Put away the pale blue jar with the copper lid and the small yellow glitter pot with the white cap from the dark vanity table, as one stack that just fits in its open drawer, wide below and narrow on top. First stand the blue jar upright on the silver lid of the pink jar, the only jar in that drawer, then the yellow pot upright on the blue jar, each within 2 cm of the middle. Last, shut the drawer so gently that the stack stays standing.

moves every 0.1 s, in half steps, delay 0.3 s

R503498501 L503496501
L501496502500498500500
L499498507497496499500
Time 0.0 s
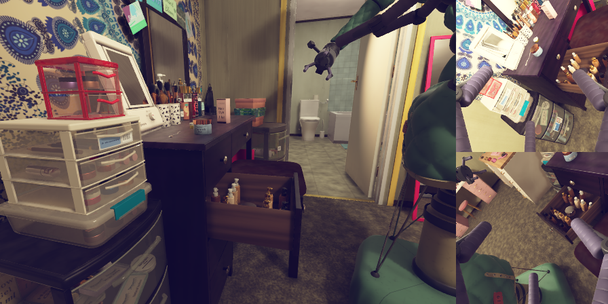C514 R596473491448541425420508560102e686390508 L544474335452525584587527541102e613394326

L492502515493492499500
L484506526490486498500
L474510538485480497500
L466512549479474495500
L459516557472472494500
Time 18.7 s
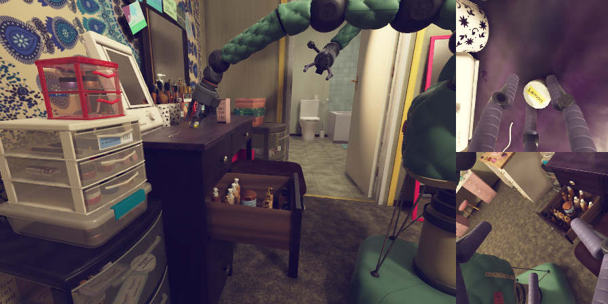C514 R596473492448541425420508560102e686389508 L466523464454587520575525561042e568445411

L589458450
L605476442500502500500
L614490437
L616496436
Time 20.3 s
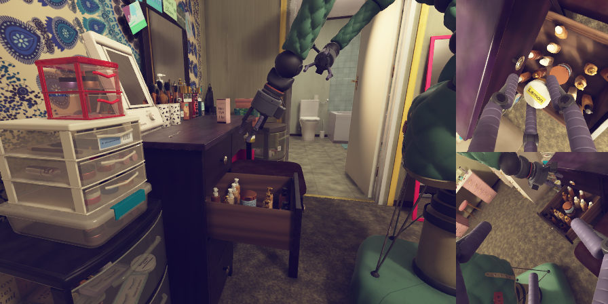C514 R596473492448541425420508560102e686390508 L517534428454586521576525560042e581409381

L495566485
L499544489
L501522493
hold
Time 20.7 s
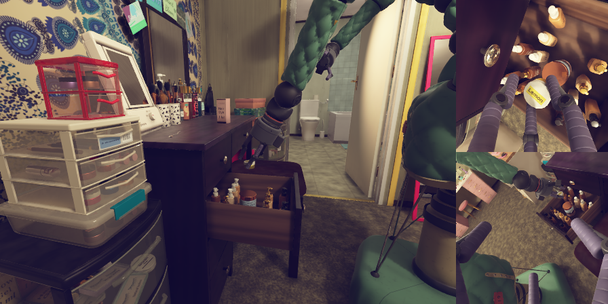C514 R596473492448541425420508560102e686389508 L516554424455587521576525559042e578427381

hold
hold
hold
hold
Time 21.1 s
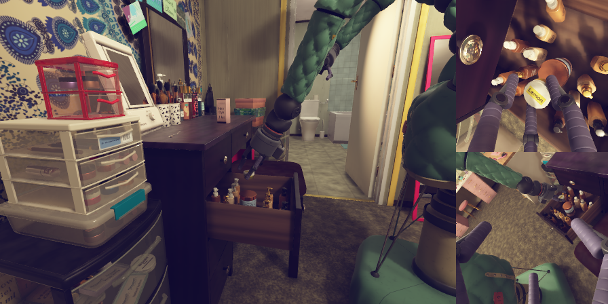C514 R596473492448541425420508560102e686389508 L515561423455587521576525560042e578433380

L500498500
L498498501
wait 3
L503498501
L502504504
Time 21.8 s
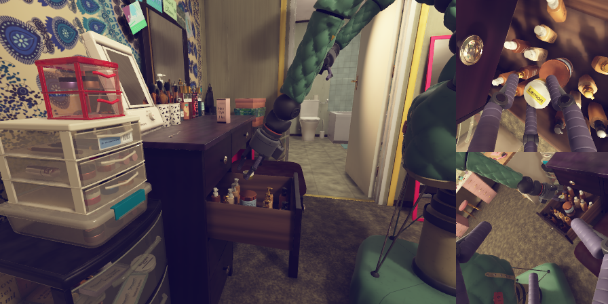C514 R596473492448541425420508560102e686390508 L515561423455587521576525560042e577433381

L502514508
L503530514
L504544516
L504550512
L502546504
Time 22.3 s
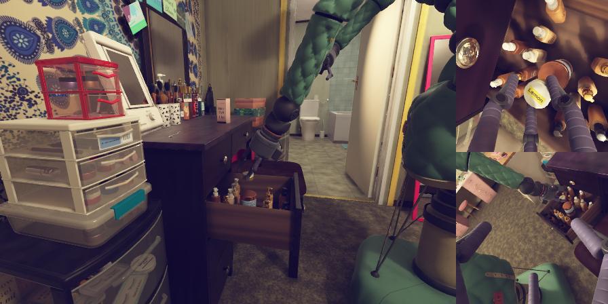C514 R596473492448541425420508560102e686389508 L515563424455587521576525559042e577434381

L502536499
L502526499
L502518499
L504516500
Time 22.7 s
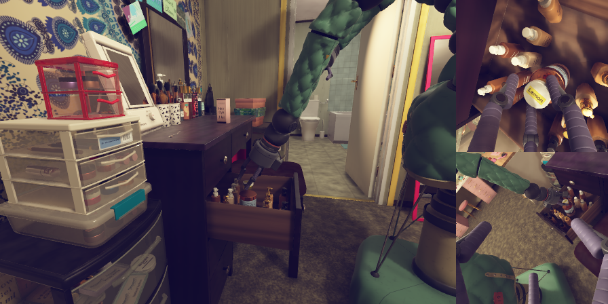C514 R596473492448541425420508560102e686389508 L515572426455587521576525560042e576443384

hold
L502502499
hold
hold
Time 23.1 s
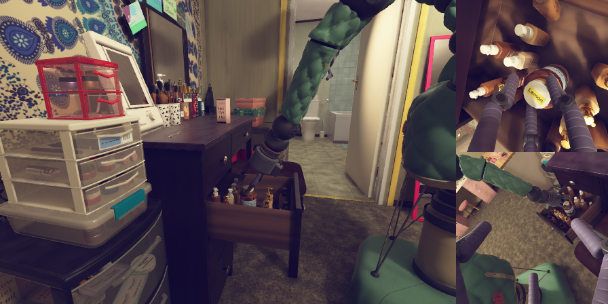C514 R596473492448541425420508560102e686389508 L515576426455587521576525559042e576447384

L502498499500500500516
L503498501
L503496501
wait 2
L502492499
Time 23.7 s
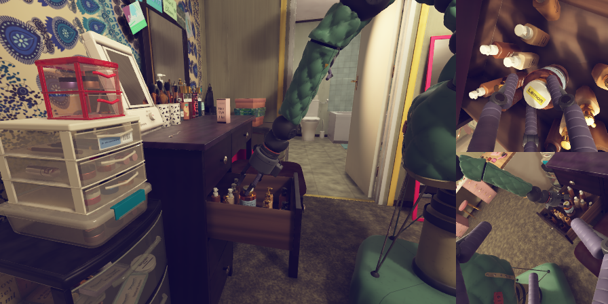C514 R596473492448541425420508560102e686390508 L515576426455587522576525559048e576448384

L502486499500504500500
L502474499498506501500
L504456498494512501500
L507438496490518503496
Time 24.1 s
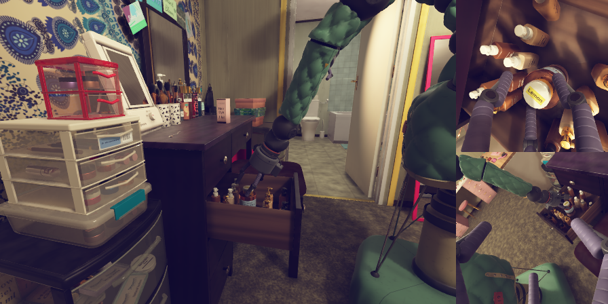C514 R596473492448541425420508560102e686389508 L515576426455587522576525559058e576447384

L520434490486526503500
L533438481482530505488
L552456469480534506500
L564474463480536506492
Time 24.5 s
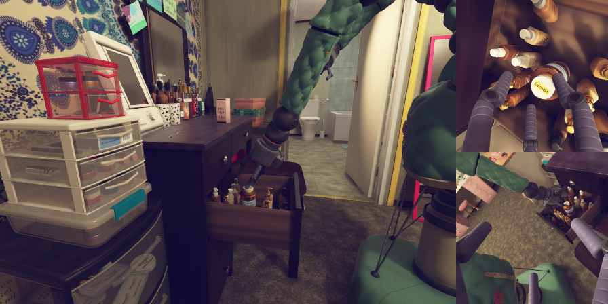C514 R596473492448541425420508560102e686389508 L516568425456587522581528551058e576441383

L575488457480538506500
L577494456478538505492
L577498456478538505500
L575498457478536505492
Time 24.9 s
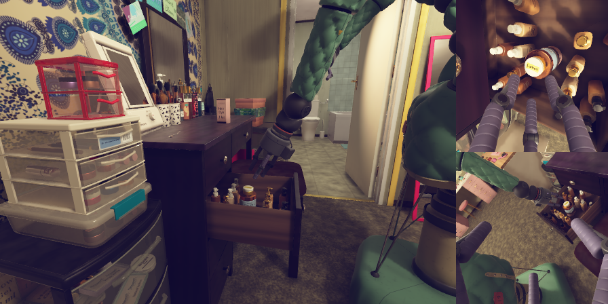C514 R596473492448541425420508560102e686390508 L525561420457588521589536529038e578430379

L575498457480536506500
L575498457480536506493
L575498457479536506500
L573498458478538505493
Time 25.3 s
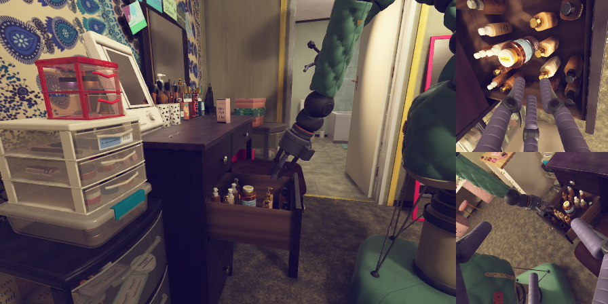C514 R596473492448541425420508560102e686390508 L539561412459589518591541502023e582426374

L571500459478536505500
L568504461479536504491
L561514465480536506500
L549524468479538506500
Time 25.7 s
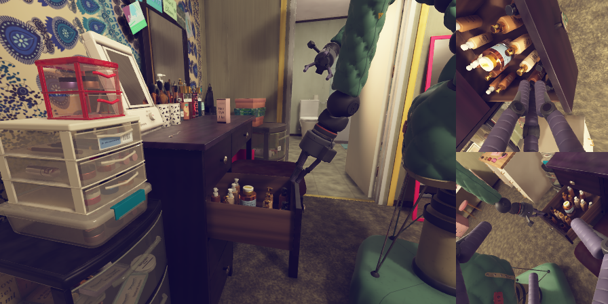C514 R596473492448541425420508560102e686390508 L552561404460590516587543475008e586423370

L535542476479536506500
L519554484480534506500
L505564493482530505500
L495564498486526503500
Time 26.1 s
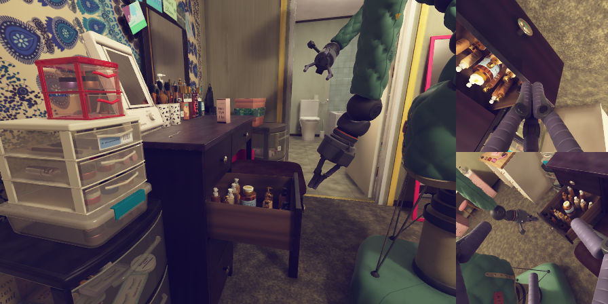C514 R596473492448541425420508560102e686390508 L562564398460590514576542451002e587424366

L491552500490518503500
L491534500494510501500
L496516500
L498504501498502501500
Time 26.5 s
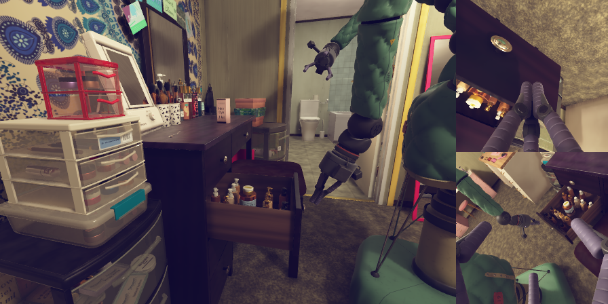C514 R596473492448541425420508560102e686390508 L562576397460591512564537433002e583435365

hold
hold
L496496502
L493496504
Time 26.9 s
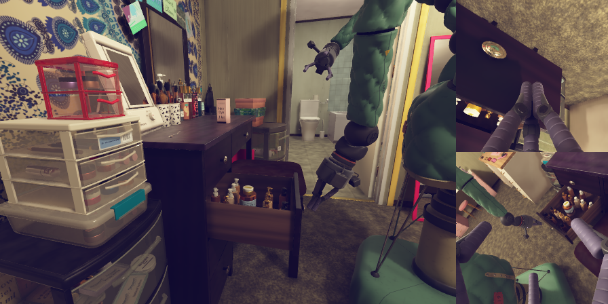C514 R596473492448541425420508560102e686390508 L561580397460591511562536430002e582440366

L483496506
L479498506
L472498507
L470496507501498502500
L468496507
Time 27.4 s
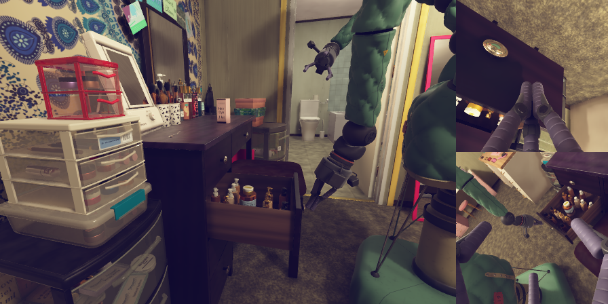C514 R596473492448541425420508560102e686390508 L560579397460591511562536430002e582440367

L464496509502500504500
L453496513501500506500
L443496516502500508500
L429496518503500510500
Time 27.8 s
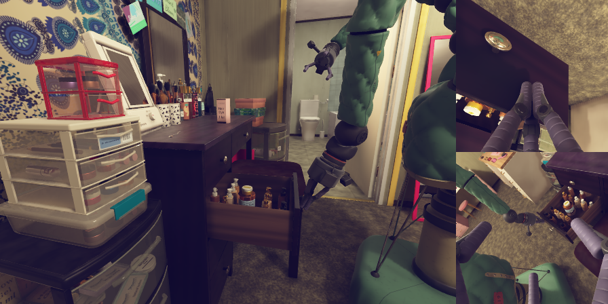C514 R596473492448541425420508560102e686390508 L555580399460591511563536431002e581440368

L418496519504500512500
L414496521503500514500
L413494522503500514500
L411494523504500516500
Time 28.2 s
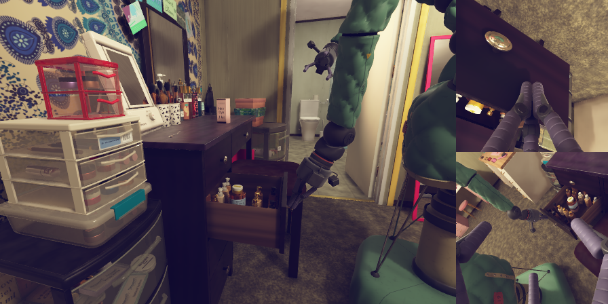C514 R596473492448541425420508560102e686390508 L546580401457589512561539431002e579442370

L411494523504500516500
L413494522504500516500
L413494522504500516500
L413494522505500513500
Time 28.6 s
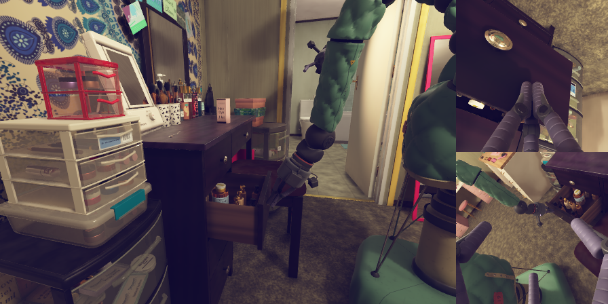C514 R596473492448541425420508560102e686390508 L531580406450585514558545432002e577445373

L414494521505500513500
L419494521504502512500
L425496520504500512500
L435496518503500510500
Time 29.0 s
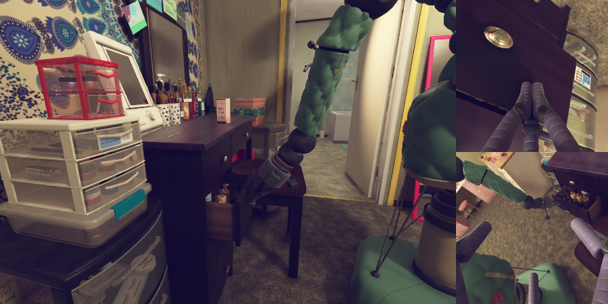C514 R596473492448541425420508560102e686390508 L515580410442580516554552434002e574451376

L446496514
L461496511500500504500
L471496508
L477496507
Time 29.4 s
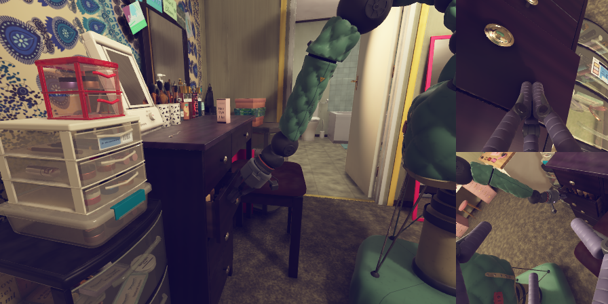C514 R596473492448541425420508560102e686389508 L501580414437576518550557435002e572456379

L480496506
L485496505
L488498504
hold
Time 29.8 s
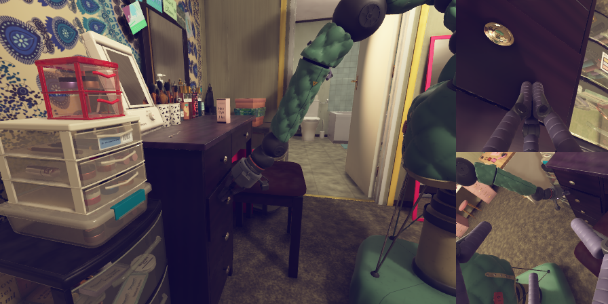C514 R596473492448541425420508560102e686389508 L494580416435574518549558435002e571459381

hold
hold
L500494500
L508490498
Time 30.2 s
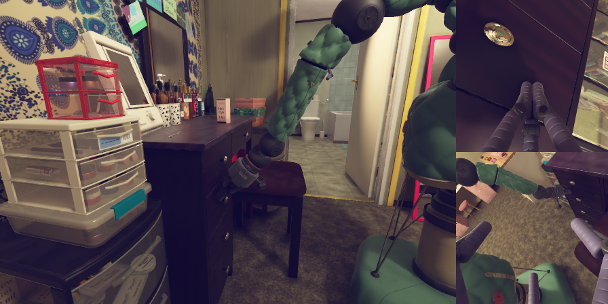C514 R596473492448541425420508560102e686389508 L492580416436575518549558435002e571460382

L526484494
L546478488500500500529
L569472481
L579464478500500500540
L587460478500500500540
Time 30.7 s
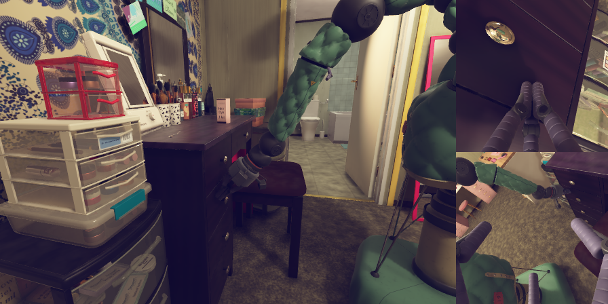C514 R595474492448541425420509560102e686390508 L493579416435574518549558435002e571458381

L587460478500500500540
L578464481500500500540
L563470483500500500536
L543478487
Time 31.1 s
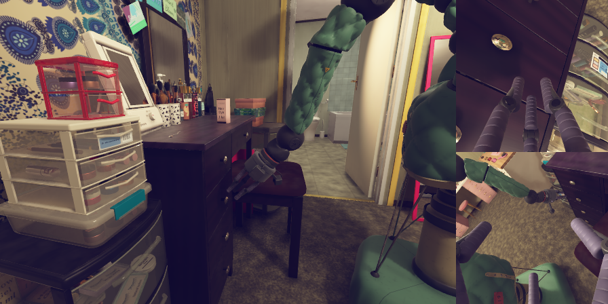C514 R596473492448541425420508560102e686389508 L506573412436574518549558435035e574449377

L529486492
hold
hold
hold
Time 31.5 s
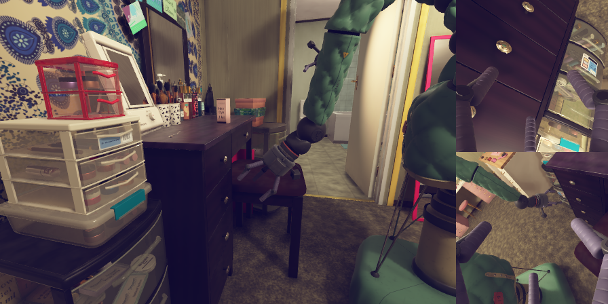C514 R596473492448541425420508560102e686390508 L518568409436574518549558435092e578441374

L502496499
hold
hold
hold
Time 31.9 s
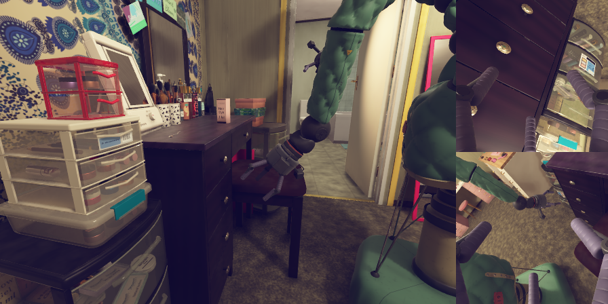C514 R596473492448541425420508560102e686390508 L520567408436574518549558435092e578440373

hold
hold
hold
hold
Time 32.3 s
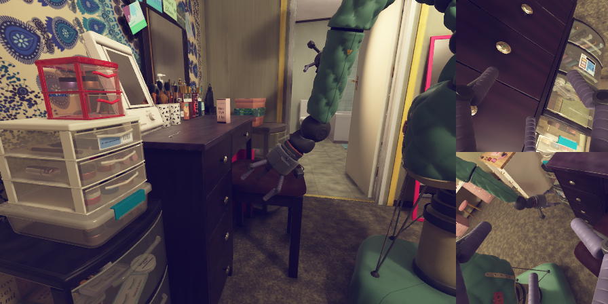C514 R596473492448541425420508560102e686390508 L520567408436574518549558435092e578440373

hold
hold
hold
hold
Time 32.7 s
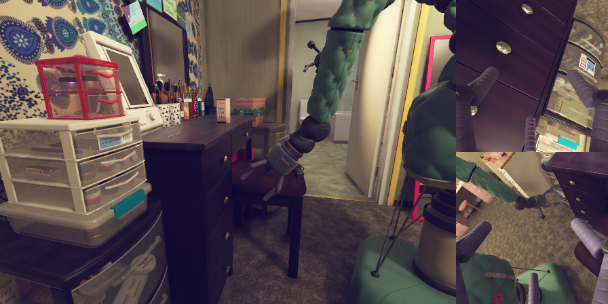C514 R596473492448541425420508560102e686390508 L520567408436574518549558435092e578440373

done
